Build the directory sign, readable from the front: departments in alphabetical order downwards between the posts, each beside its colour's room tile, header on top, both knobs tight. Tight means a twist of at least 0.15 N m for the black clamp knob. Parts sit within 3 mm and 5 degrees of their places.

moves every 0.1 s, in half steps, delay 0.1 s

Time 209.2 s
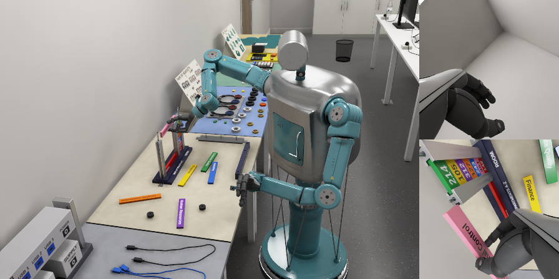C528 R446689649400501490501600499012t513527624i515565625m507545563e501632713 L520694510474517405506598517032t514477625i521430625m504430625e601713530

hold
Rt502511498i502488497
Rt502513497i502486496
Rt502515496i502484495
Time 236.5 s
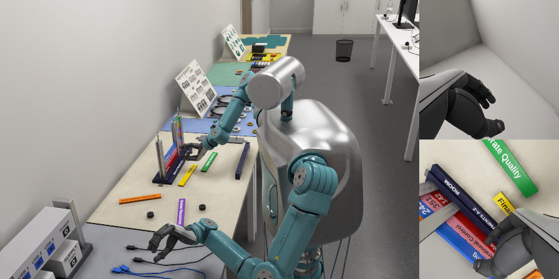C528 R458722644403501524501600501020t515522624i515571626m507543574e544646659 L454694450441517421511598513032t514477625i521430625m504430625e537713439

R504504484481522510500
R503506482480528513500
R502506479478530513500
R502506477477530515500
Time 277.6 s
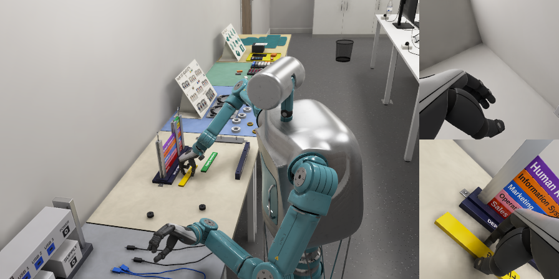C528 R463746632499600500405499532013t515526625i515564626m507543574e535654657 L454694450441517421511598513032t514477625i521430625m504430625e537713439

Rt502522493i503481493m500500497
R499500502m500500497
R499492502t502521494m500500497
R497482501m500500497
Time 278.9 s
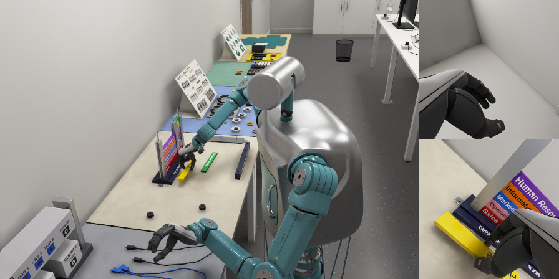C528 R463737632499600501405499532012t515527624i515563625m507544563e540652659 L454694450441517421511598513032t514477625i521430625m504430625e537713439

R499492502505494498500
R500482504512486498500
R502474505519476497500
R502470507521472495500
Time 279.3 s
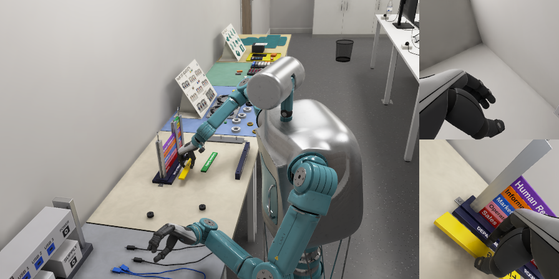C528 R463735633500600506403498525012t515527624i515563625m507545563e541652659 L454694450441517421511598513032t514477625i521430625m504430625e537713439

R501470509523470496500
R501470509523470496500
R500470511524470494500
R502472512524470494500
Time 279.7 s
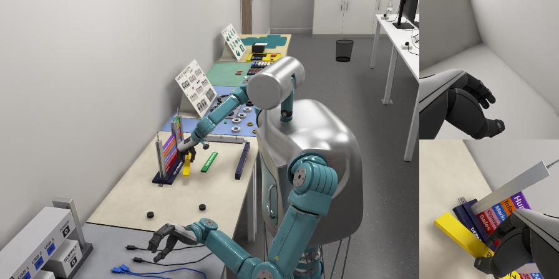C528 R464728636500597523400499503012t515527624i515563625m507545563e544651659 L454694450441517421511598513032t514477625i521430625m504430625e537713439

R500472511523470496500
R500474511525472497500
R501474513526472495500
R499474513524470494500
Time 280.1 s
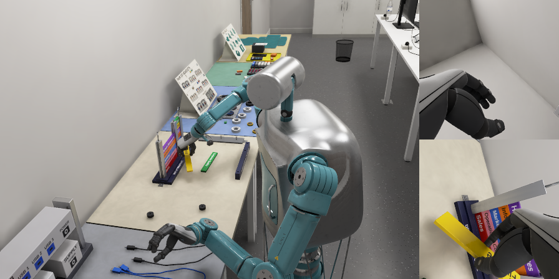C528 R464722639496592540402504482012t515527624i515563625m507545563e547650659 L454694450441517421511598513032t514477625i521430625m504430625e537713439

R500476511524470494500e510502502
R500478511526472495500e510506502
R499476513526472495500e513502501
R499478513526472495500e509496499
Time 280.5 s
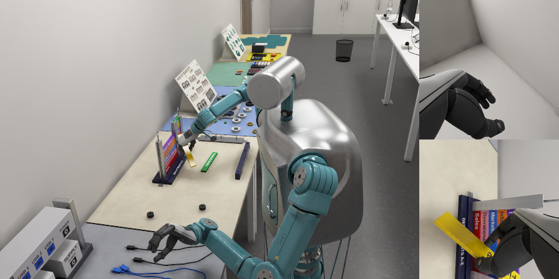C528 R463717642489583554408512463012t515527624i515563625m507545563e550650660 L454694450441517421511598513032t514477625i521430625m504430625e537713439

R497478512526472495500
R497480512526472495500
R497480512526472495500
R498480510526472495500
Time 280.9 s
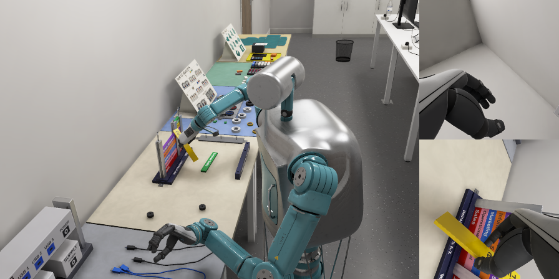C528 R462712645479572566418524448012t515527624i515563625m507545563e551649660 L454694450441517421511598513032t514477625i521430625m504430625e537713439

R498480510526472495500
R496480511526472495500
R496482511526474495500
R496482509526474495500
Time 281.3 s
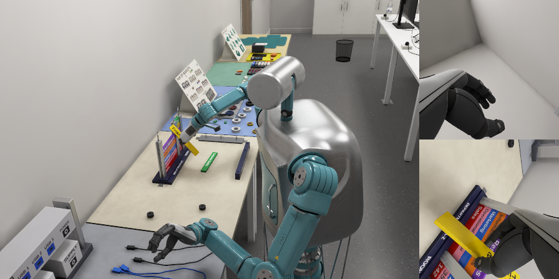C528 R461707647467560573431538438012t515527624i515563625m507545563e553648660 L454694450441517421511598513032t514477625i521430625m504430625e537713439

R497482507526472493500
R495484507526474495500
R496490505516484498500
hold
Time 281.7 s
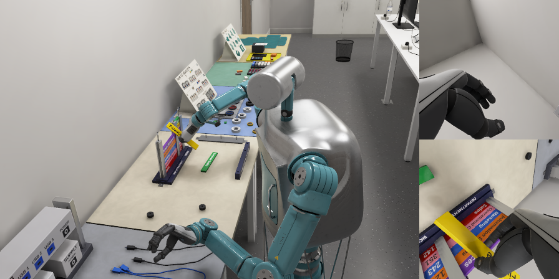C528 R460703649455548576445552435012t515527624i515563625m507545563e554647660 L454694450441517421511598513032t514477625i521430625m504430625e537713439

hold
hold
R499494504512490498500
R498488506523478496500
R495484507526474495500
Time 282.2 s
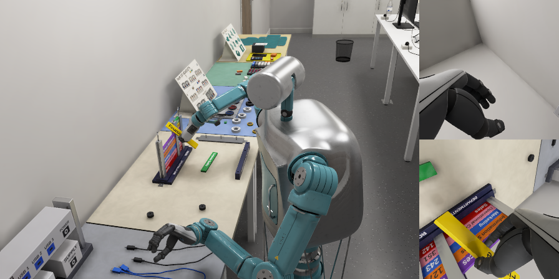C528 R460702650453545576448555435012t515527624i515563625m507545563e555646660 L454694450441517421511598513032t514477625i521430625m504430625e537713439

R493484506527474496500
R493484506528474494500
R494486504528474494500
R494484504527474496500e509502499
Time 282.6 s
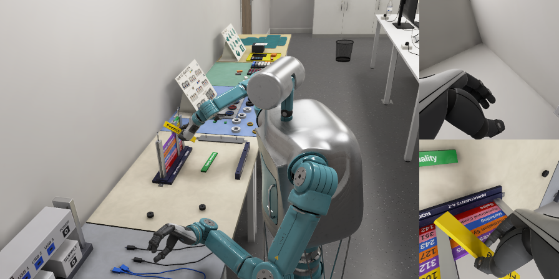C528 R458698651440532573463570439012t515527624i515563625m507545563e556645659 L454694450441517421511598513032t514477625i521430625m504430625e537713439

R493486502527474496500
R493486502527474496500
R493486502528474494500
R494488500528474494500
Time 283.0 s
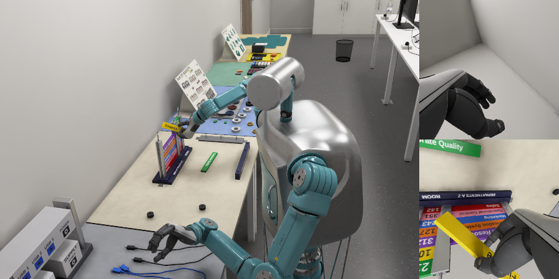C528 R456695651427520565476582448012t515527624i515563625m507545563e557645659 L454694450441518422511598513032t514477625i521430625m504430625e537713439

R492488499527476496500
R492488499527476496500
R493490497527474496500
R493490497528474494500
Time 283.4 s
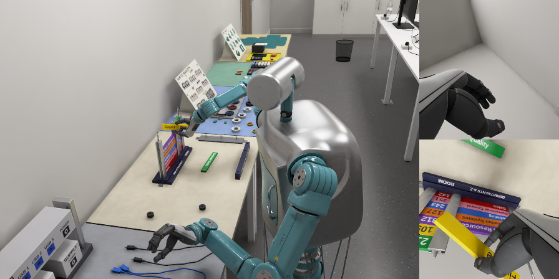C528 R454692651416511554488592463012t515527624i515563625m507545563e557643659 L454694450441517421511598513032t514477625i521430625m504430625e537713439

R493488495530476495500
R493490495529476497500
R491490494527476496500
R491492494527476496500
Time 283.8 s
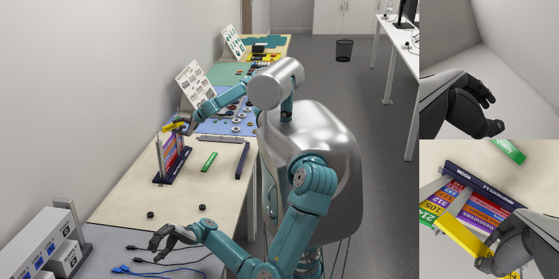C528 R452689649408504539497598482012t515527624i515563625m507545563e557642659 L454694450441517421511598513032t514477625i521430625m504430625e537713439

R487494495525478497500e496504500
R478500500516488498500
R470506505
R469510507
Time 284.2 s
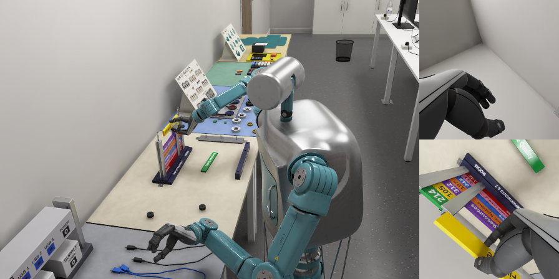C528 R449688648403501525501600499012t515527624i515563625m507545563e556642659 L454694450441517421511598513032t514477625i521430625m504430625e537713439

R476508508500500500500
R488504504
R496500500
hold
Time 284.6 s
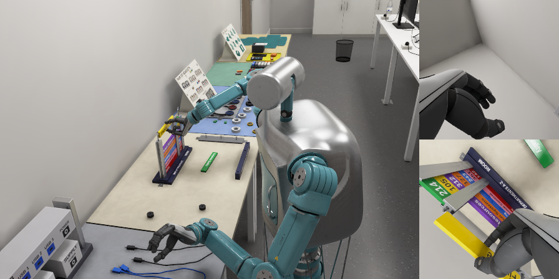C528 R444690649403501525501600500012t515527624i515563625m507545563e551644659 L454694450441517421511598513032t514477625i521430625m504430625e537713439

hold
hold
R500504500
R499506497
R499508497
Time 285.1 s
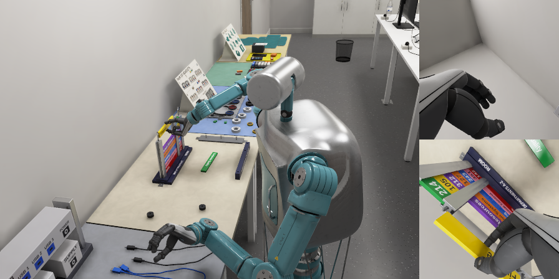C528 R444690649403501525501600500012t515527624i515563625m507545563e551644659 L454694450441517421511598513032t514477625i521430625m504430625e537713439

R499508497
R500508500500498500500
R500510500
R500510500
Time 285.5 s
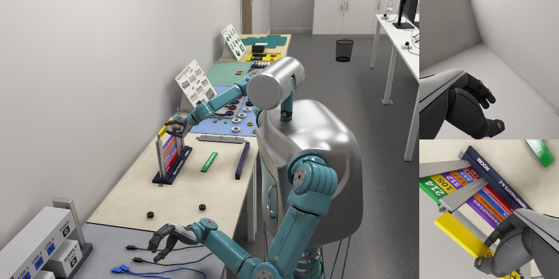C528 R443692649403501524501600500012t515527624i515563625m507545563e551644659 L454694450441517421511598513032t514477625i521430625m504430625e537713439

R499510497
R500510500
R500510500
hold
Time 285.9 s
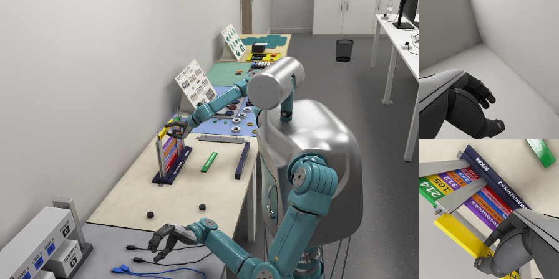C528 R443694649403501524501600500012t515527624i515563625m507545563e550644659 L454694450441517421511598513032t514477625i521430625m504430625e537713439

hold
hold
R500520500
R500536500
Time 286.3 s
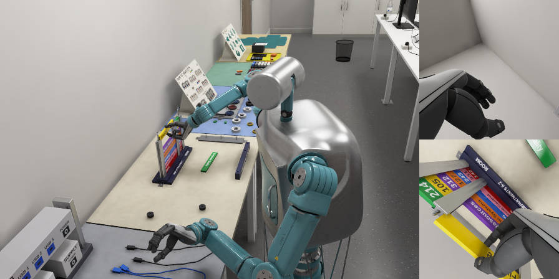C528 R443695649403501524501600500012t515527624i515563625m507545563e550645659 L454694450441517421511598513032t514477625i521430625m504430625e537713439

R500528500
hold
hold
R500500500
Rt501517495i502486496
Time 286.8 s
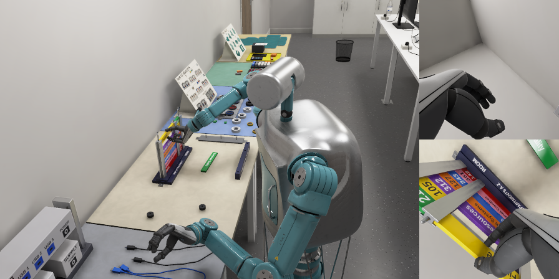C528 R443700649403501524501600500012t515527624i515563625m507545563e548646659 L454694450441517421511598513032t514477625i521430625m504430625e537713439

R500502500t501506499i501495499
R500504500t500499500i500501500
Rt500498500
Rt500498500i500501500
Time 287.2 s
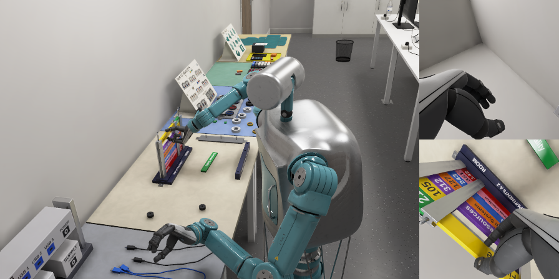C528 R443700649403501524501600500014t515526625i515565626m507545563e548646659 L454694450441517421511598513032t514477625i521430625m504430625e537713439

R504502500t500498500i500501500
R507506498t500497500i500503500
R508508497t500498500i500503499
R508508497
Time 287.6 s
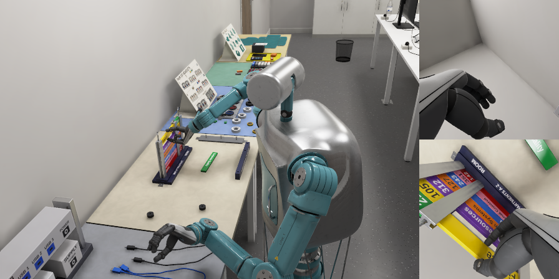C528 R444701648403501524501600500018t515523624i515568626m507545563e548646659 L454694450441517421511598513032t514477625i521430625m504430625e537713439

R510508497
R512506498
R529502492i500499500
R547498489m500499502
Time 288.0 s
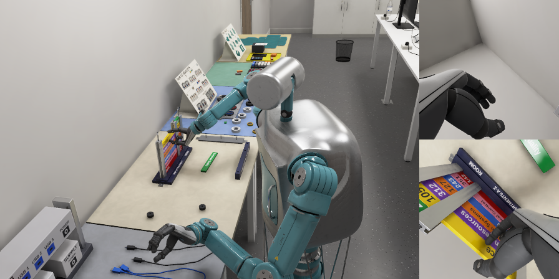C528 R447702648403501524501600500019t515523624i515570625m507545563e549645659 L454694450441517421511598513032t514477625i521430625m504430625e537713439

R557496486i500500501m500499506
R555496485t500501500m500498507e542488497
R533498492m499499507
R512498498m499500505
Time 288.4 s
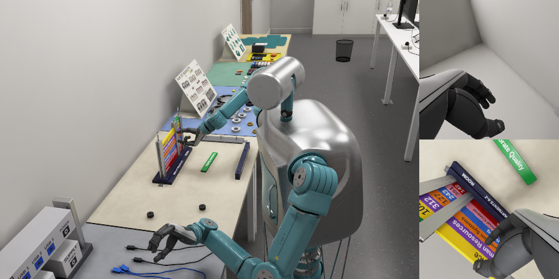C528 R458702645403501524501600500018t515523624i515570626m507543569e557642659 L454694450441517421511598513032t514477625i521430625m504430625e537713439

Rm500500502
Rm500501502
Rt500498500i500502500
R501500503493496506500t500497500i500504500m500501502
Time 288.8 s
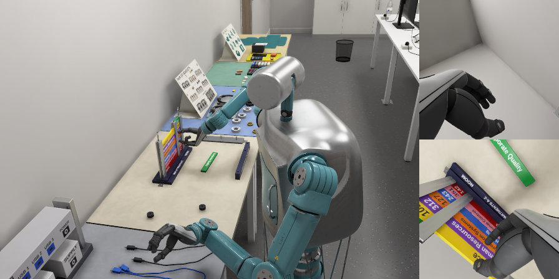C528 R458702645403501524501600500018t515523624i515570626m506543573e558642659 L454694450441517421511598513032t514477625i521430625m504430625e537713439

R502502505486490509500
R506502507480484512500
R510502508476478512500
R517502511472476511500
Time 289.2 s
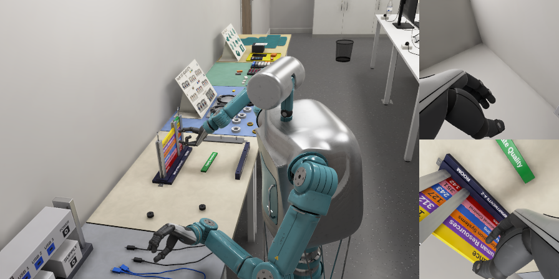C528 R459702645401496516494599488023t515521624i515574626m506544574e563641659 L454694450441517421511598513032t514477625i521430625m504430625e537713439

R522504515473474504500
R526504517475470499500
R528506517476470495500
R531506519477470489500
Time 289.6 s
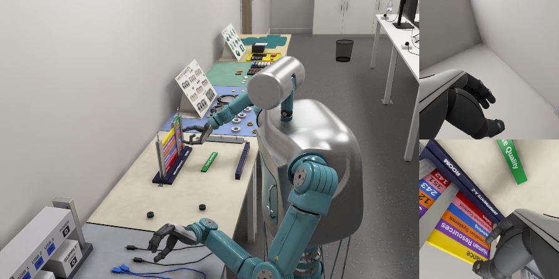C528 R464703648400496497497595468023t515520624i515574626m506544574e571640657 L454694450441517421511598513032t514477625i521430625m504430625e537713439

R533506520479470483500
R533508520483472478500
R532510517486474475500
R530512516487476473500
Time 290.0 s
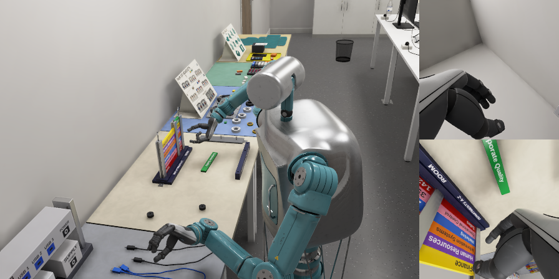C528 R471705652403507477517588456023t515520624i515574626m506544574e569634656 L454694450441517421511598513032t514477625i521430625m504430625e537713439

R529512518490478470500
R528514517494480467500
R526516517494482465500
R524518516497484464500
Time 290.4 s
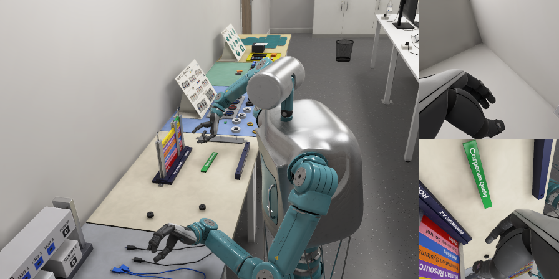C528 R478708655412527461543578455023t515520624i515574626m506544574e561631657 L454694450441517421511598513032t514477625i521430625m504430625e537713439

R522520515499486465500
R519522512501490464500
R517522511502492462500
R517524511504492463500
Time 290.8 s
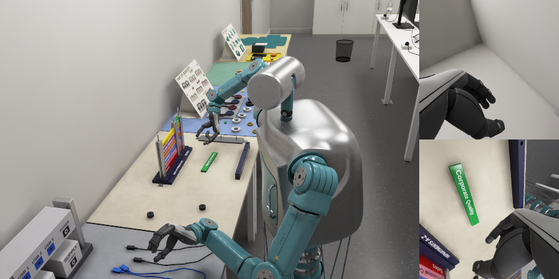C528 R483713658426548454566563460023t515520624i515574626m506544574e553632658 L454694450441517421511598513032t514477625i521430625m504430625e537713439

R516526508504492463500
R512528507506494464500
R510528506508498462500
R507530505508498462500
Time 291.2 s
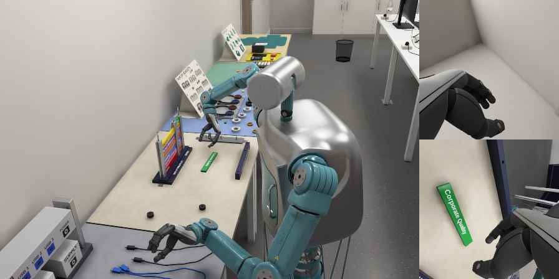C528 R487720659444568453583544465023t515520624i515574626m506544574e546637658 L454694450441517421511598513032t514477625i521430625m504430625e537713439

R505532504508498462500
R503536503510500463500
R504536501513502462500
R502536501513502462500
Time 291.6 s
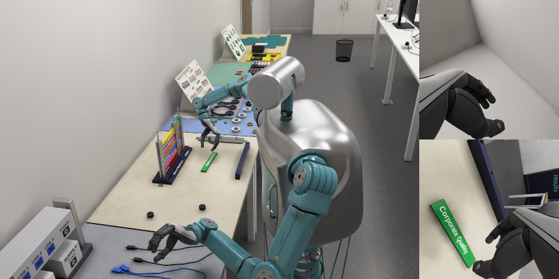C528 R489727661466584458592521468023t515520624i515574626m506544574e538648658 L454694450441517421511598513032t514477625i521430625m504430625e537713439

R498538499514502465500
R496534499512504470500
R496526499509502478500
R498514499505502487500
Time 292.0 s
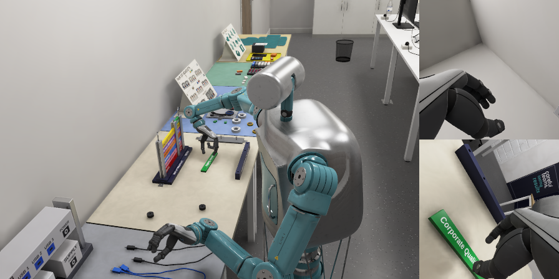C528 R489735661487593466594502467023t515520624i515574626m506544574e530662655 L454694450441518421511598513032t514477625i521430625m504430625e537713439

hold
hold
hold
R502512501
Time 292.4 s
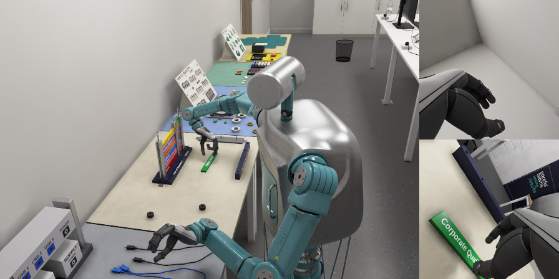C528 R489736661490594468594499466023t515520624i515574626m506544574e527665654 L454694450441517421511598513032t514477625i521430625m504430625e537713439

R502524501
R502534501499498502500
R501538503
R502534501
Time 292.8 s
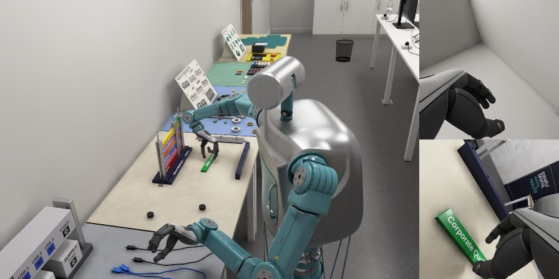C528 R490741661489594467594499467023t515520624i515574626m506544574e527667653 L454694450441517421511598513032t514477625i521430625m504430625e537713439

R500526500
R500516500
hold
hold
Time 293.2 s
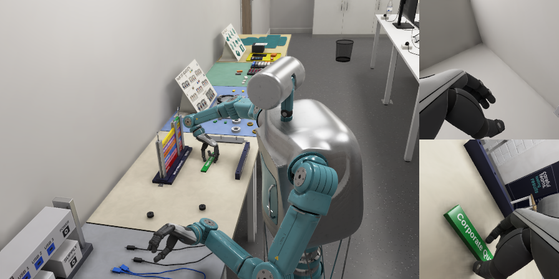C528 R490746661489594467594499467023t514521624i515574626m506544574e525671651 L454694450441517421511598513032t514477625i521430625m504430625e537713439

hold
Rt501506500i500493500
Ri500494500
Ri500493500
Rt501505500i501492500
Rt501505500i501492499
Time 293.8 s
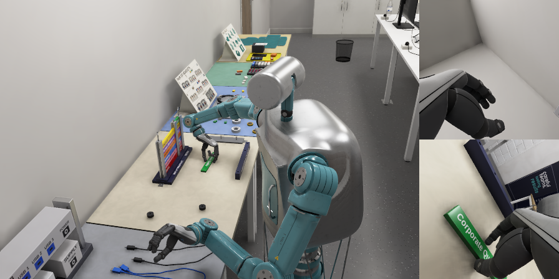C528 R490746661489594467594499467017t514524625i514570626m506544574e525671651 L454694450441517421511598513032t514477625i521430625m504430625e537713439

Rt501505500i501491499
Rt501501500i501495499
Rt502508498i502489497m500500499
Rt502516495i503482494m500500497
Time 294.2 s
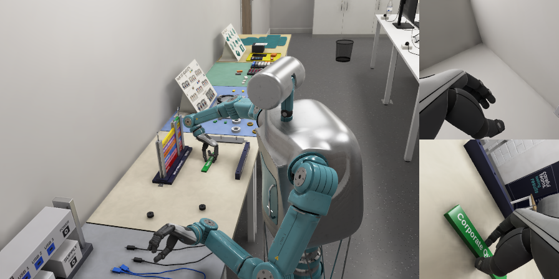C528 R490746661489594467594499467013t514527625i515566626m507544574e525671651 L454694450441517421511598513032t514477625i521430625m504430625e537713439

Rt503521493i504478492
R500498500i503480493m500500497
R500490500m500500497
R499478502t502516495i502482494m500500497
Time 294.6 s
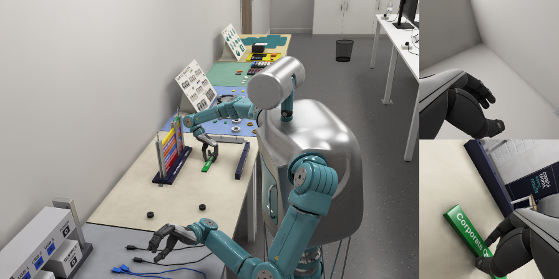C528 R490746661489594467594499467011t515528624i516564626m507544571e525670651 L454694450441517421511598513032t514477625i521430625m504430625e537713439

R500466500t501510498i502488497m500500497
R500464500t501509498i502490498m500500497
R500470500t501512497i502488497m500500497
R500480500t501514496i502487496m500500497
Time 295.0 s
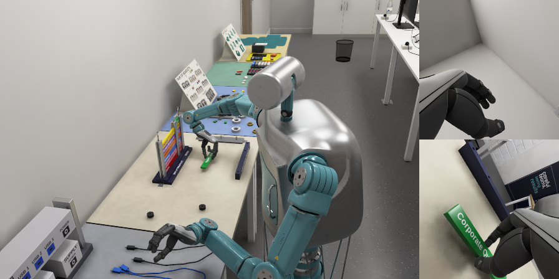C528 R490740661489594467594499467012t515527624i515564626m507544567e527667653 L454694450441517421511598513032t514477625i521430625m504430625e537713439

Rt501516496i502485495m500500497
Rt501518495i502483494
Rt502520494i503481493m500501498
Ri503480493
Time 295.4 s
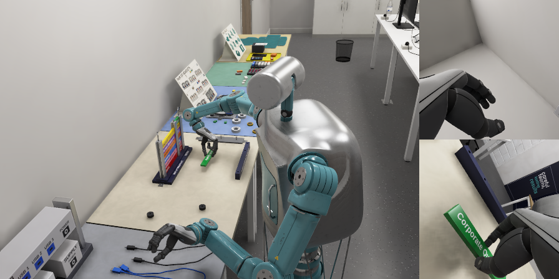C528 R490737661489594467594499467012t515527624i515564626m507544564e528665654 L454694450441517421511598513032t514477625i521430625m504430625e537713439

R497496497496504500500t502521494
R494490489490510503500
R488484480483516504500
R486480475478522506500
